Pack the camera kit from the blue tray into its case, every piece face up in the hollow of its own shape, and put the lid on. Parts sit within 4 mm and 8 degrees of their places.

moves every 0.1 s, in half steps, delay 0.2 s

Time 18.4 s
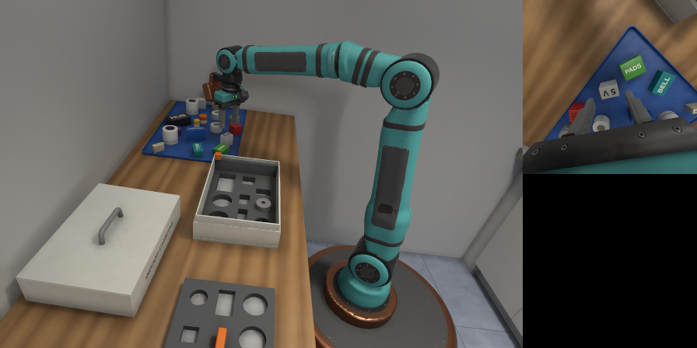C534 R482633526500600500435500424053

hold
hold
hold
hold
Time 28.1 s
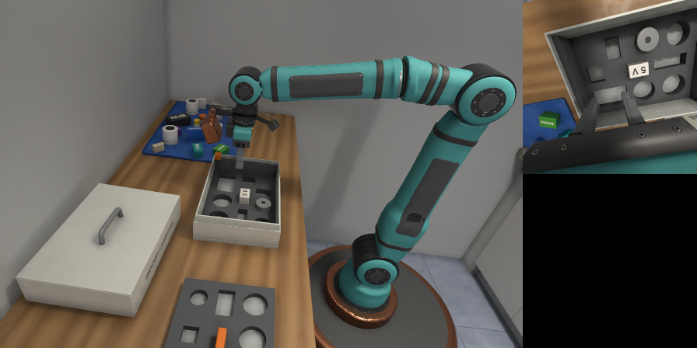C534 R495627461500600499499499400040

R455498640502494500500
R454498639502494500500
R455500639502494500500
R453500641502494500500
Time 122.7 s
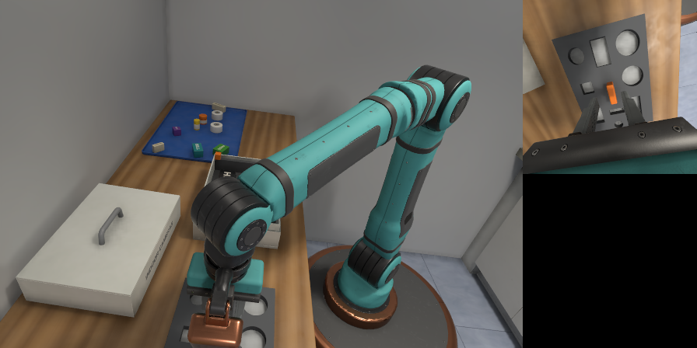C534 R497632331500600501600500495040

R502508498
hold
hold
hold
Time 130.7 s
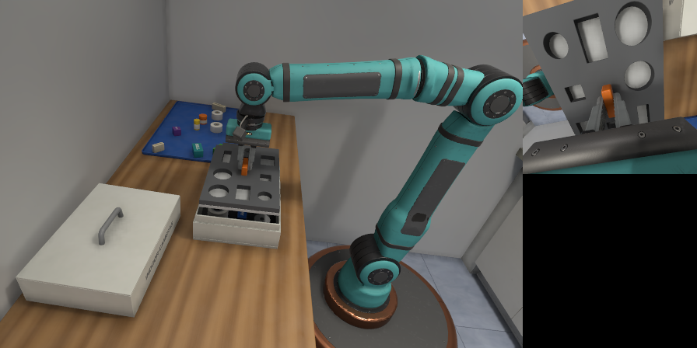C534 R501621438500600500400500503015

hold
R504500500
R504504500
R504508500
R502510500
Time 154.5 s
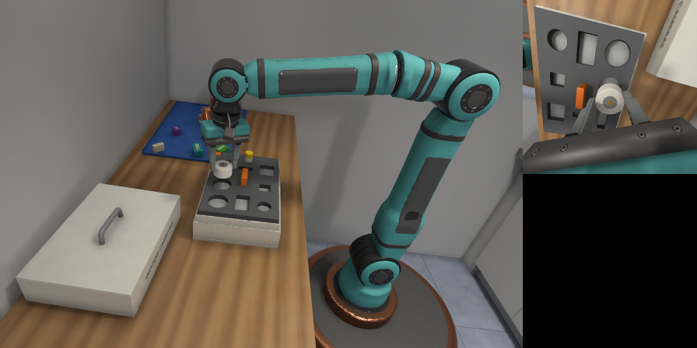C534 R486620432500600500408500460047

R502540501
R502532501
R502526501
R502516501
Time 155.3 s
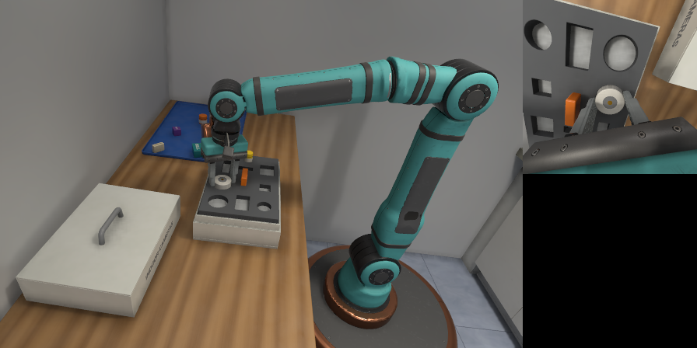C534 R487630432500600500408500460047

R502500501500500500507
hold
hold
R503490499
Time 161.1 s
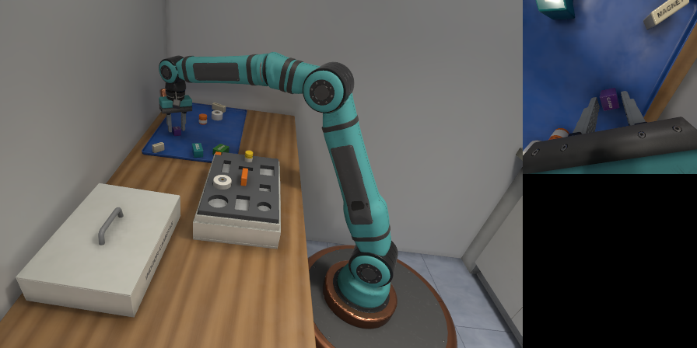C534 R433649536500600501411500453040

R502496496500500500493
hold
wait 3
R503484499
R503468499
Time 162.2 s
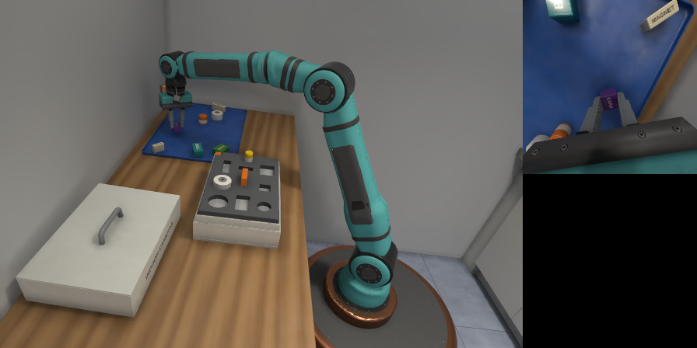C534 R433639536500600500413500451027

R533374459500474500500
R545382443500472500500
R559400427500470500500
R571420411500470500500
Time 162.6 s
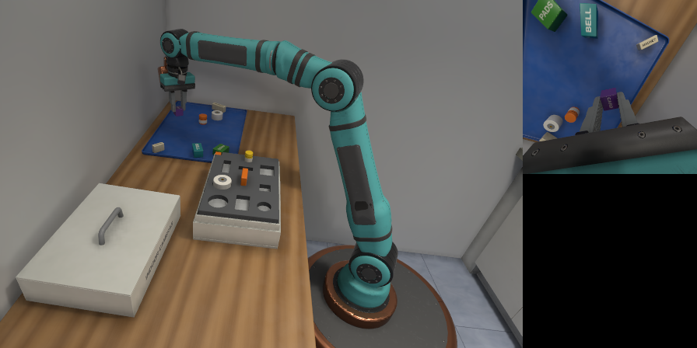C534 R437621530500600500420500441027

R581444401500470500500
R584466393500472500500
R589482391500472500500
R589490390500470500500
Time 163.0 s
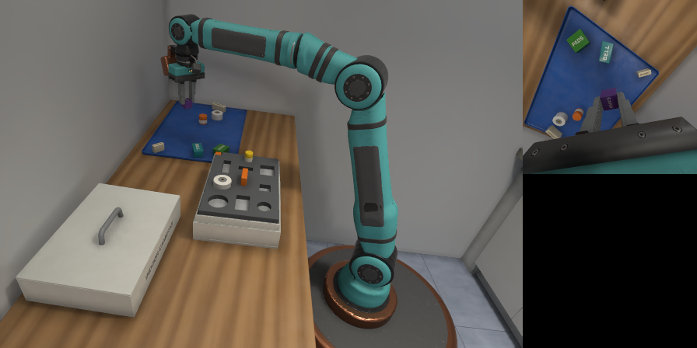C534 R450611515499600500431500428027

R589494389499470498500
R590498389499470498500
R590498389499472498500
R590498389500472500500
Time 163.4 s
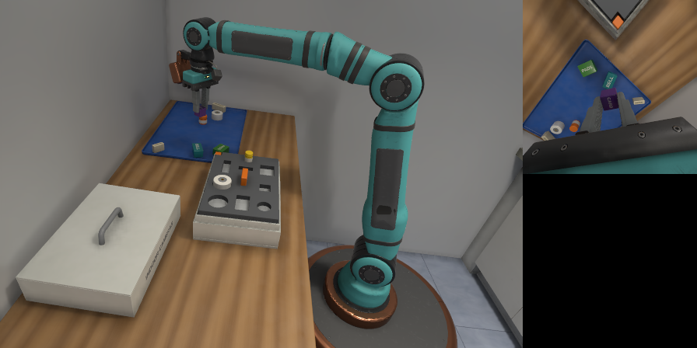C534 R466610495500600500446500416027

R590498391500472500500
R590498390500470500500
R591498391498470501500
R589498392498470501500
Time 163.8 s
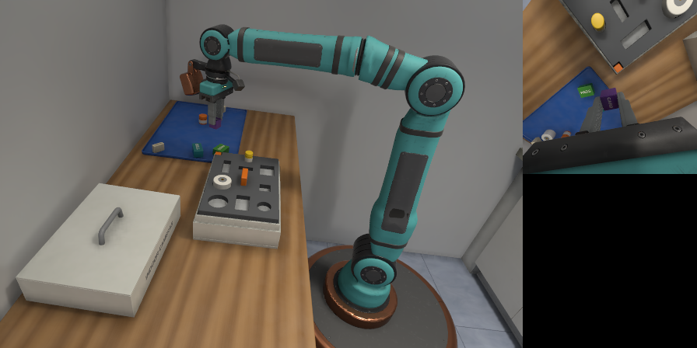C534 R479610479500600501459501409027

R590498391497470499500
R589498390499472498500
R590498391499472498500
R589500390500472500500
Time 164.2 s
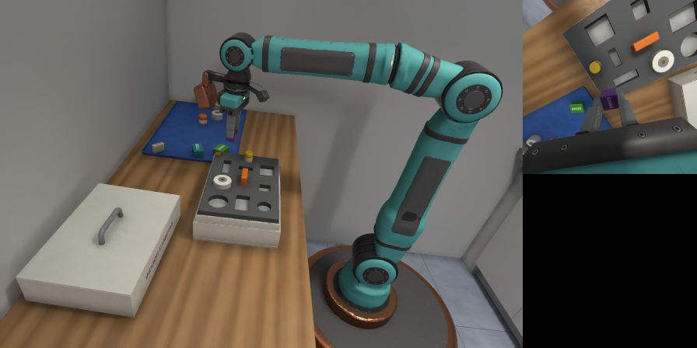C534 R493610461500600501475500403027

R591504390498472500500
R587510393498472500500
R578518405498480500500
R565528422498488500500
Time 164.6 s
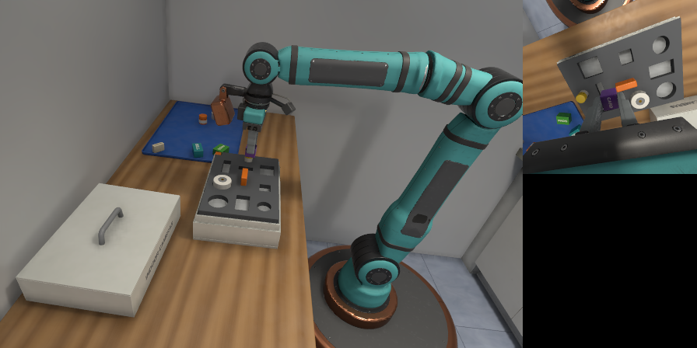C534 R509611441500600501493501400027

R543532449
R523532473
R510520490
hold
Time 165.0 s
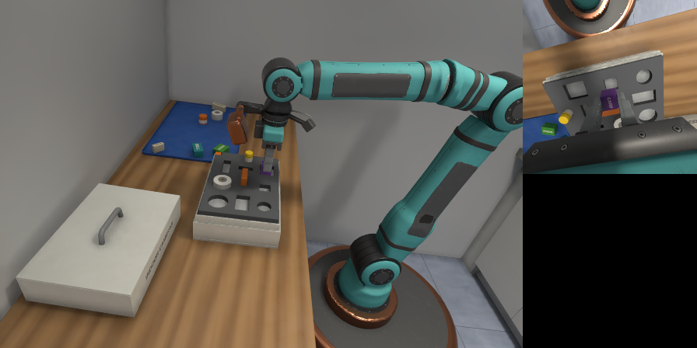C534 R516616433499600500496500400027

hold
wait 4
R500500502
hold
hold
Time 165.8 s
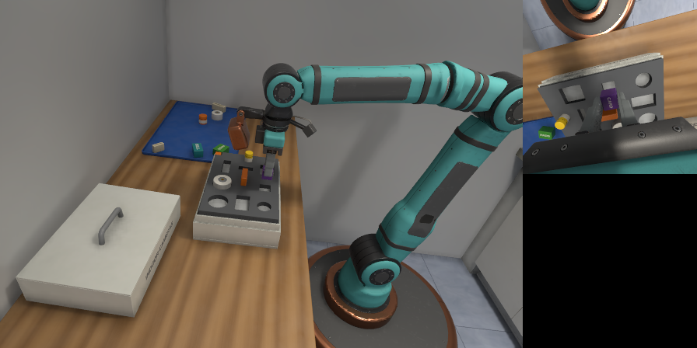C534 R516617432500600500496500400027

hold
hold
R502510500500498500500
R504522500
R504538500
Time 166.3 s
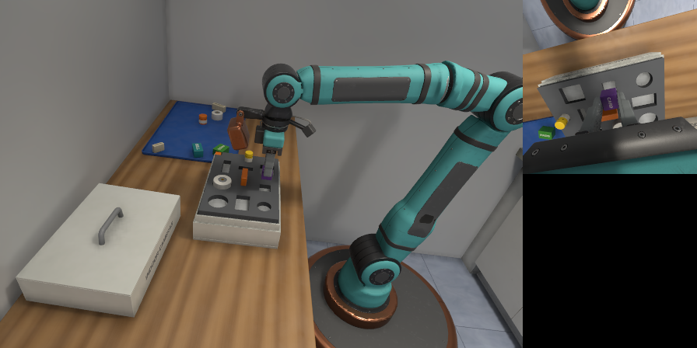C534 R516618433500600500496500400027

R504548500
R502548500
R502542500
R502532500
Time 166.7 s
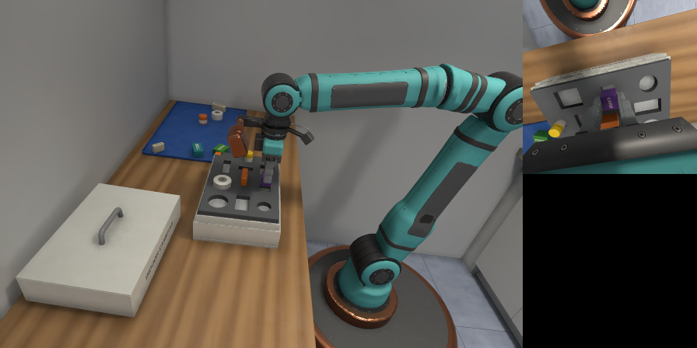C534 R516626433500600500497500400027

R502526500
R502516500
hold
hold
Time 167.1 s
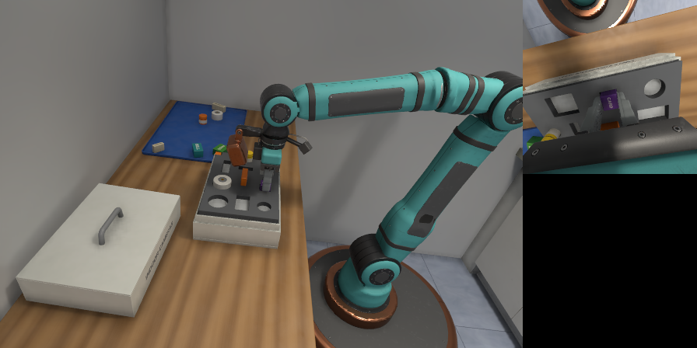C534 R516630433500600500497500400027

R502498500
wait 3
R502498500500500500510
R502498500500500500506
hold
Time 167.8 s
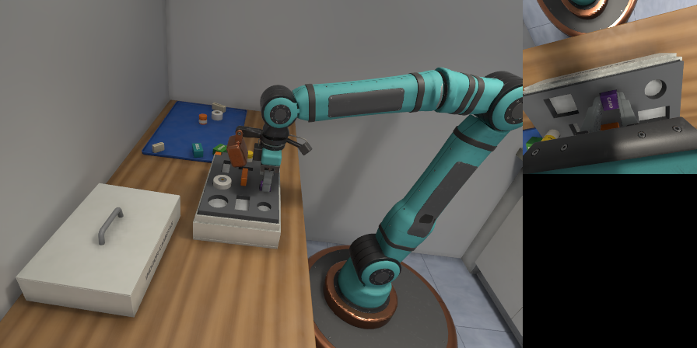C534 R516630433500600500497500400036

R502488500
R500476500
R498460506
R497450518
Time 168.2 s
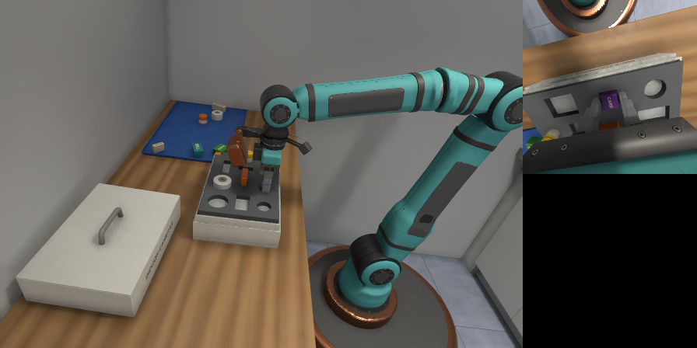C534 R516629433500600500497500400033

R489450548500502500500
R478458581500504500500
R469472609
R463480628502506500500
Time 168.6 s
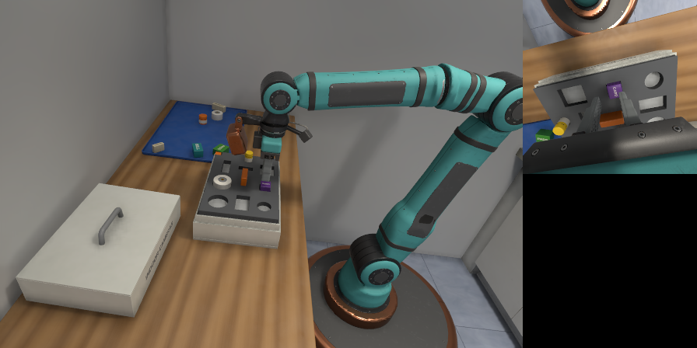C534 R514621439500600500496500400033

R462488636502506500500
R463494638502508500500
R463498639
R462498639502506500500
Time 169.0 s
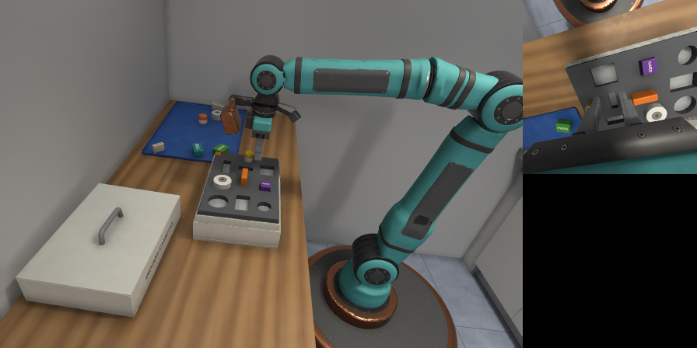C534 R508619460500600499493499400033

R461498640502506500500
R462498640502508500500
R462500640
R461500639502506500500
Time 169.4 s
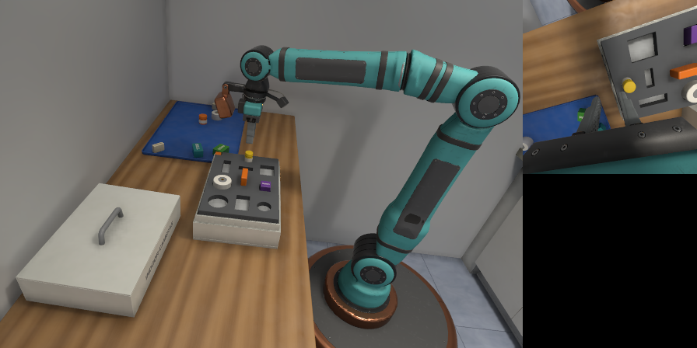C534 R501619483500600499489499401033

R461498640502506500500
R461498638502508500500
R461500639
R462500637502506502500
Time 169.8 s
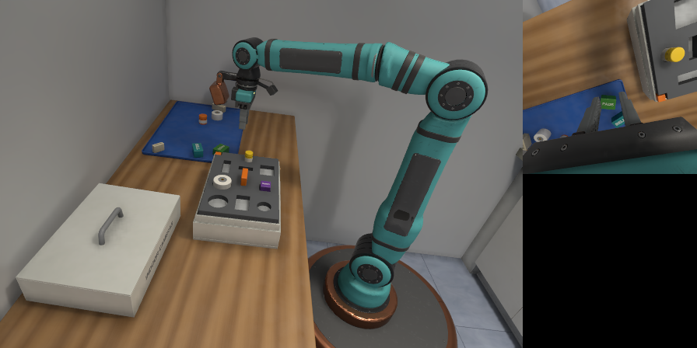C534 R495619506500600499485499401033

R461500638502506502500
R462498638502508500500
R461498637502508500500
R461498638
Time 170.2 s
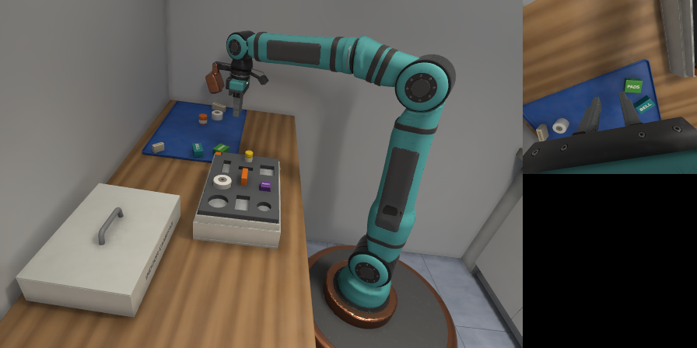C534 R488619529500600500481500402033

R462498636500506500500
R461498635500506500500
R462498635502508500500
R461498636502506502500
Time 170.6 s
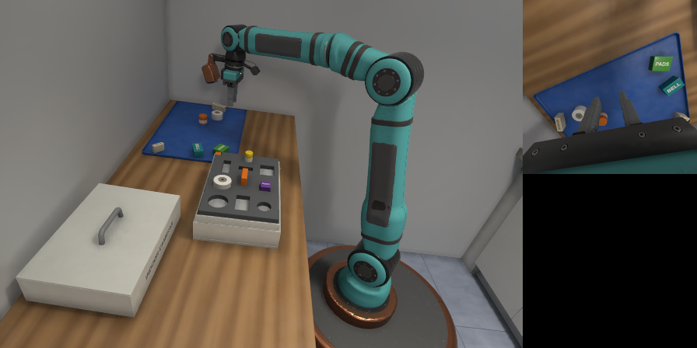C534 R482619551500600499478499403033

R462500634502506501500
R462502635500506500500
R460508634502506499500
R462516635502508499500
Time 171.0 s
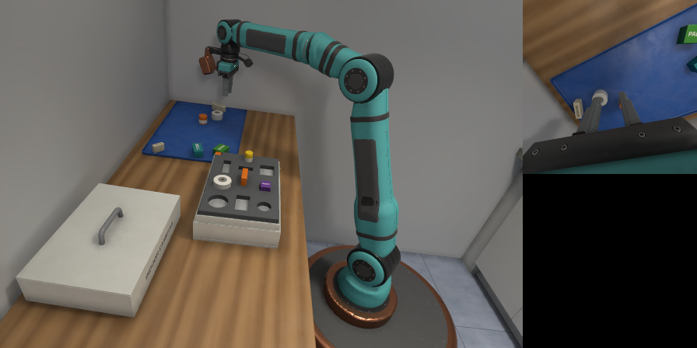C534 R475619574500600500474500403033

R463532627
R468550620500506500500
R474570594500504500500
R482580564
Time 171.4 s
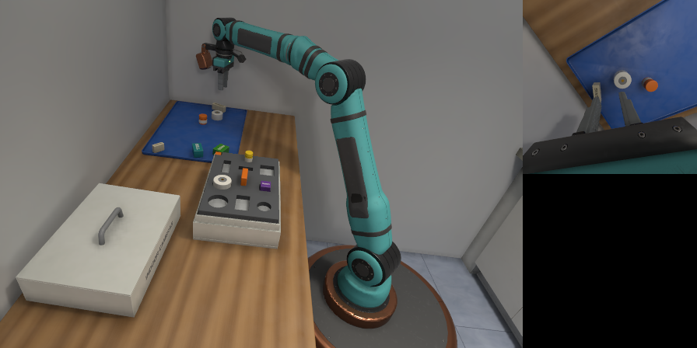C534 R468625598500600500470500405033

R492572534503502501500
R498554513
R501530502
R499514498
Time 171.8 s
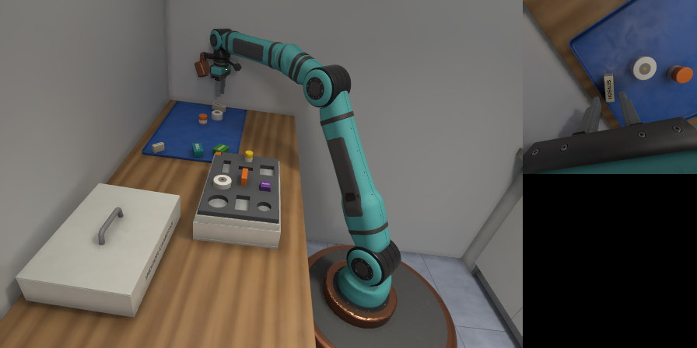C534 R466637605500600500469500405033

R499502498500500500500
hold
hold
hold
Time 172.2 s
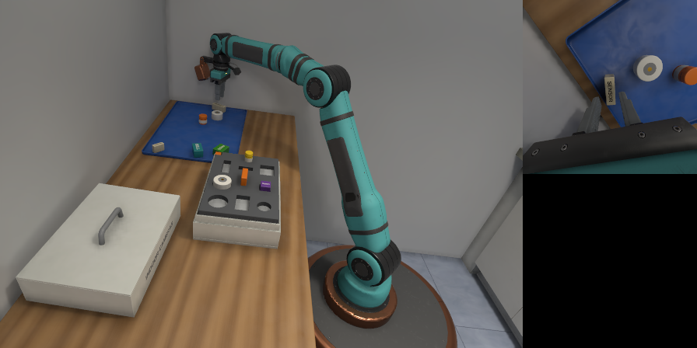C534 R466638605500600500469500405033

hold
hold
R501496496
R503494495
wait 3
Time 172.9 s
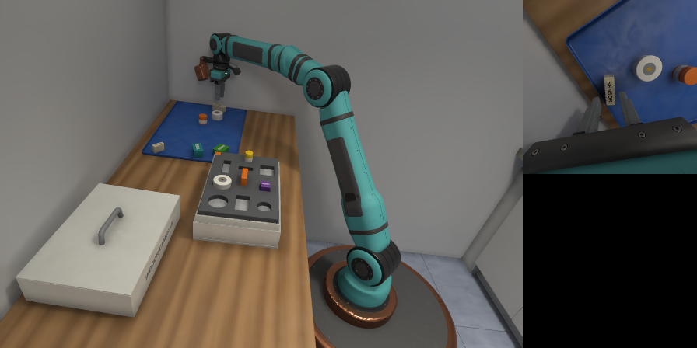C534 R466638605500600500469500405033

R501508497
R501520497500502500500
R501530497
R501534497
R500532500
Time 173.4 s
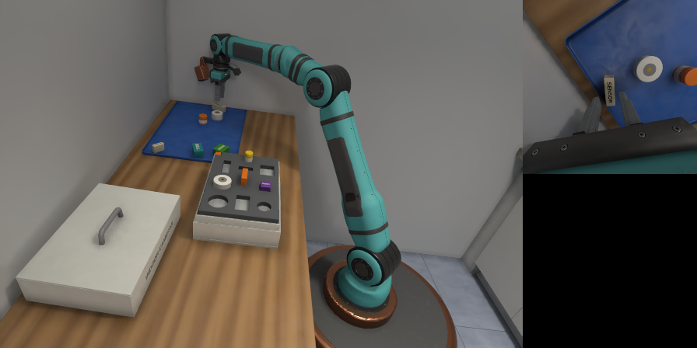C534 R466640605500600500469500405033

R500528500
R501524497
R501520497
R501512497
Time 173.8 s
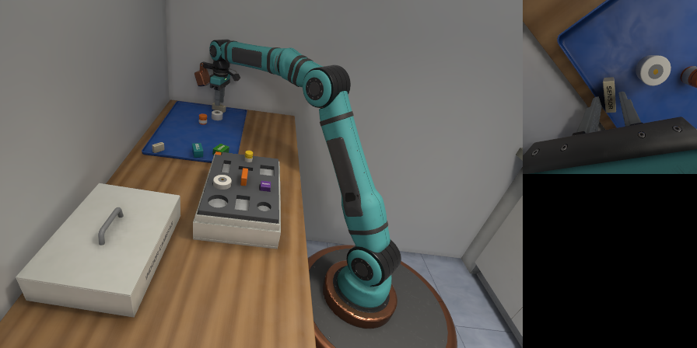C534 R466647605500600500468500405033

hold
hold
hold
R501496497500500500482
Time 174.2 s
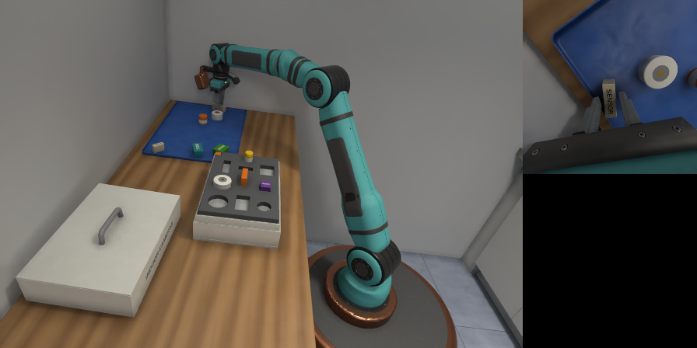C534 R466649605500600500468500405033

hold
hold
hold
hold
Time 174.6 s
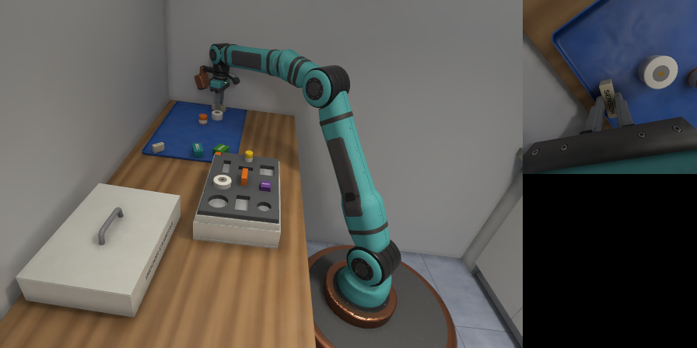C534 R466648605500600500468500405019

R501496497500500500493
R501496497500500500504
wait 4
R501484497
R501466497
R503434495503496501500
R504406492503488501500
R504380480500476500500
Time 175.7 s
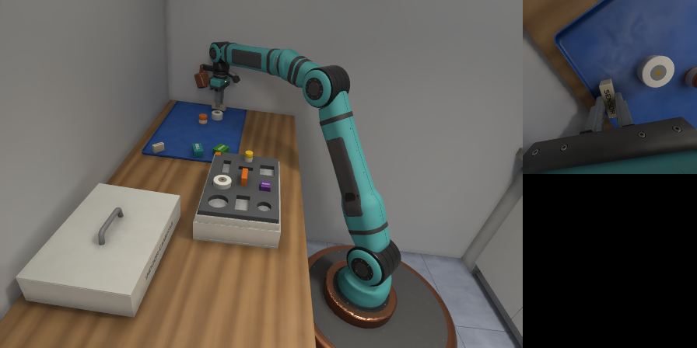C534 R466644605500600500469500405019

R506368465500464500500
R509372444500458500500
R512382422500454500500
R517402398500452500500
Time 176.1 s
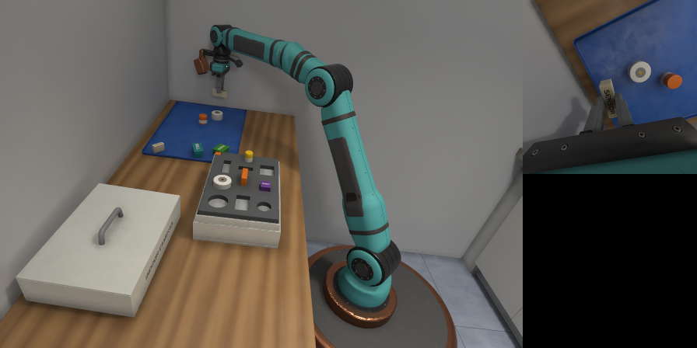C534 R467625600500600500485500401019

R518424380500452500500
R520450366500452500500
R520470359500452500500
R521484355498452500500
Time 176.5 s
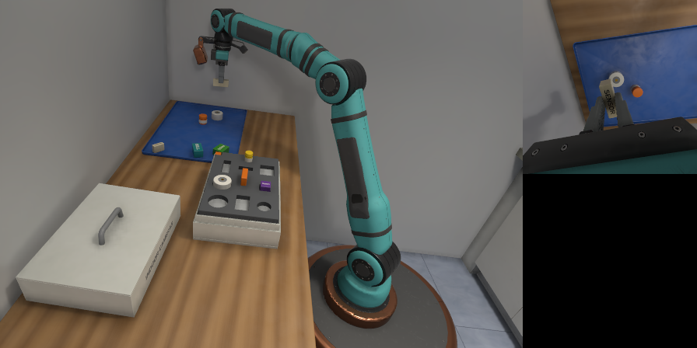C534 R470611579500600501516501401019

R521492355498452500500
R523496355498452499500
R523496356500452500500
R524496354500452500500
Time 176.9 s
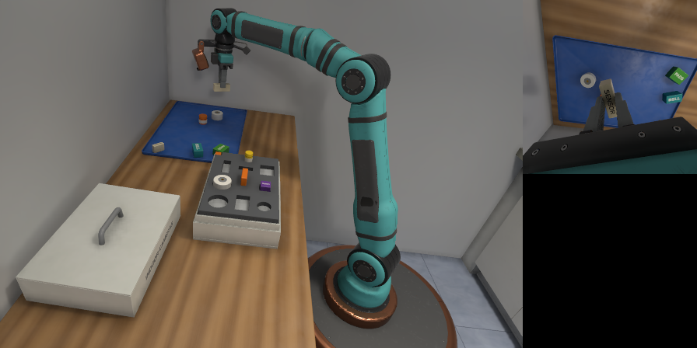C534 R472610559500600500540500408019

R522496354500452500500
R521498354498452499500
R522498354498454499500
R522498353497454500500
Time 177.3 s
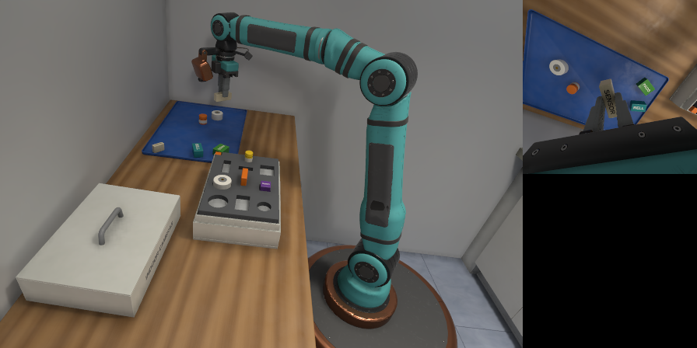C534 R476610532500600501566500425019

R522496354499452501500
R522496354499452501500
R522496356500452500500
R521498356500452500500
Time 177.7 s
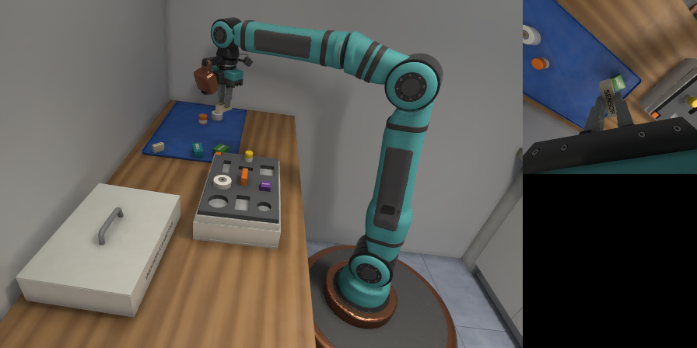C534 R479610511500600501582501443019

R523498356499452498500
R522498354497452499500
R520500354497452499500
R522502355498454501500
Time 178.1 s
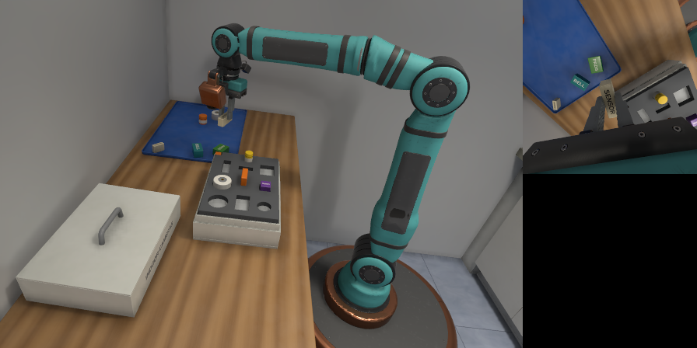C534 R483610487500600501594500467019

R520508360498456501500
R519518372498466500500
R516526393498478500500
R512532429
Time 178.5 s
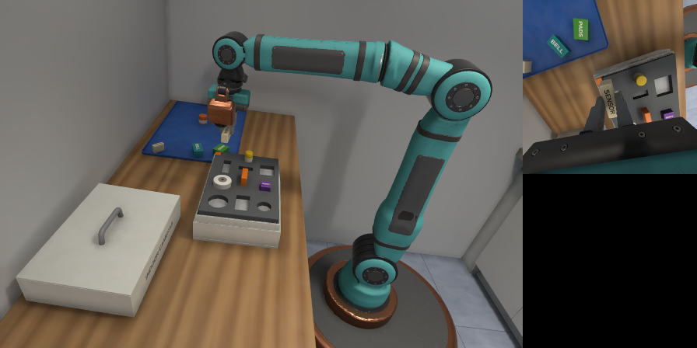C534 R486612462500600501600500494019

R506532462
R503522486
hold
hold
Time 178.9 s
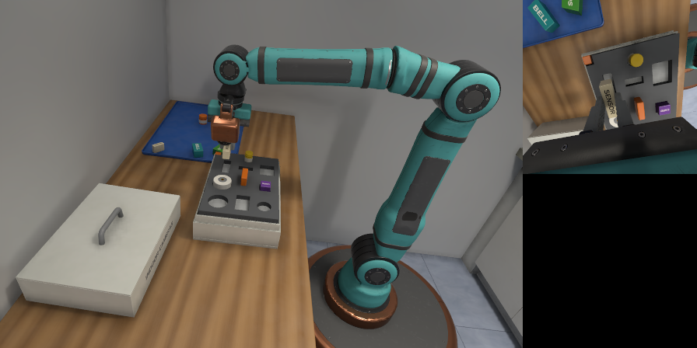C534 R487617455500600500600500496019

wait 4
R502498502
hold
hold
hold
R502510502
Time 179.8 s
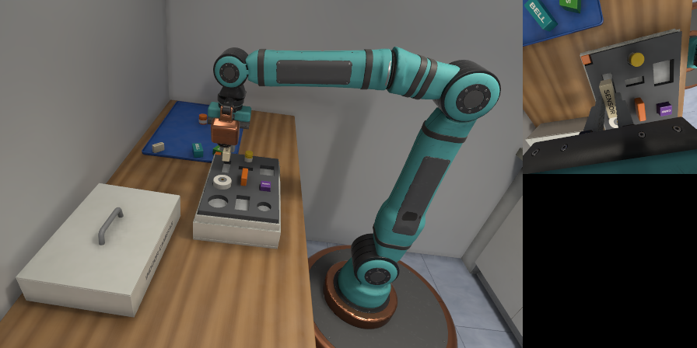C534 R487617455500600500600500496019

R502522502
R502538502
R502548500
R502548500
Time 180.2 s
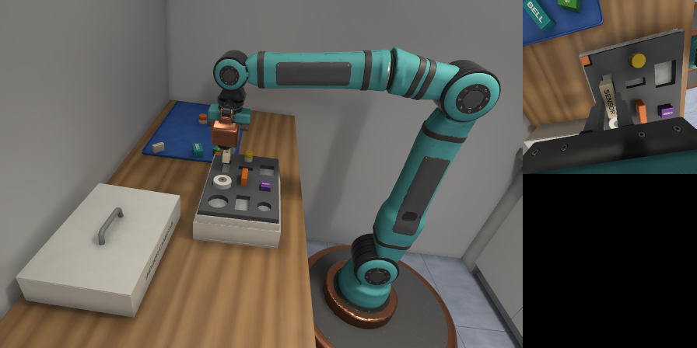C534 R487621455500600500600500496019

R502540500
R502532500
R502526500
hold
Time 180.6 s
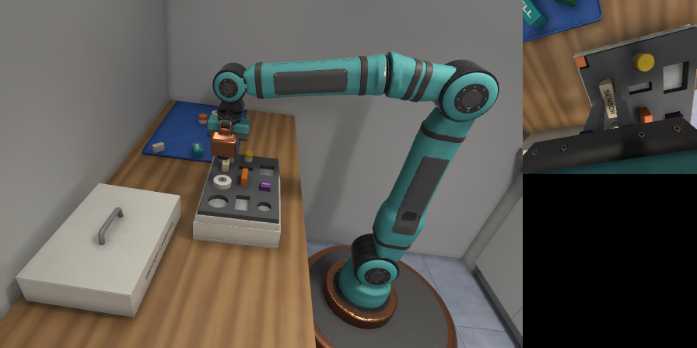C534 R487628455500600500600500496019

R502506500
hold
hold
R502500500500498500510
R502500500500498500506
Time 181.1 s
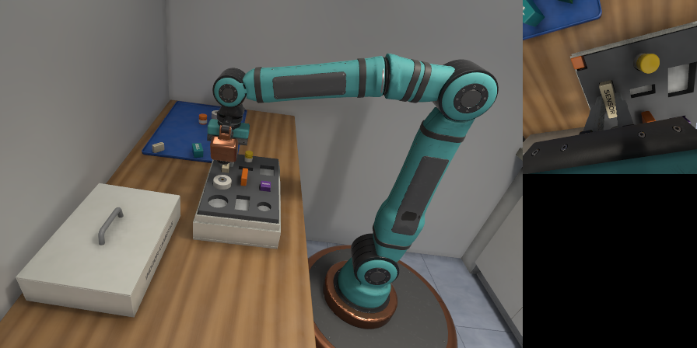C534 R487630455500600500600500496019

hold
hold
R502490500
R502480500
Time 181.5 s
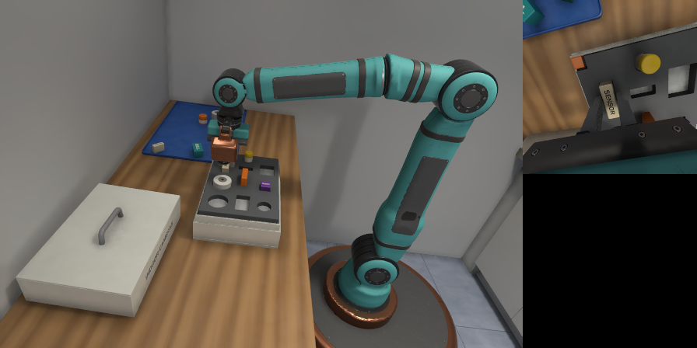C534 R487630455500600500600500497025

R500464504
R494452512
R481450535500496500500
R464458563500492500500
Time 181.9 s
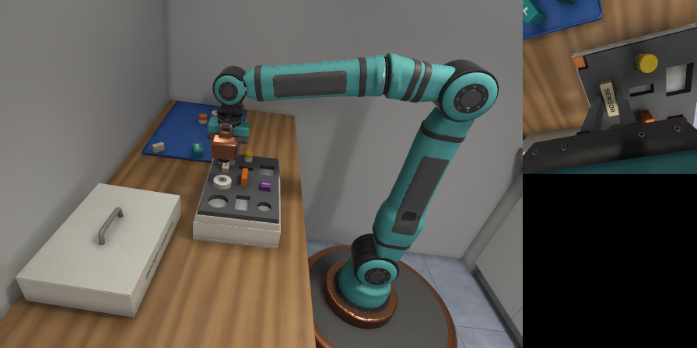C534 R487627456500600500600500497025

R448468589500486500520
R439480607500480500500
R435488613502476500500
R433494618502474500500
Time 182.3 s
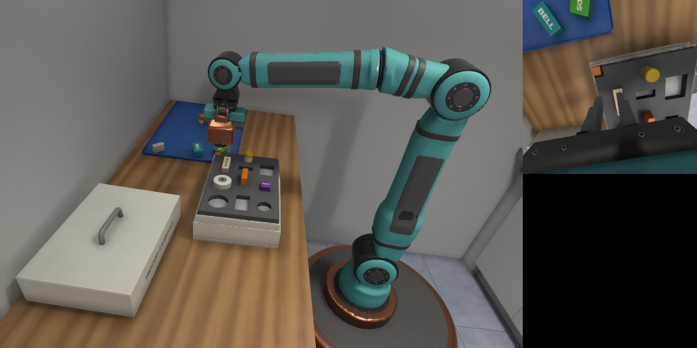C534 R481620466500600500600500502038

R433502617502474500500
R434512617502476500500
R437528612502476500500
R440548605502476500500
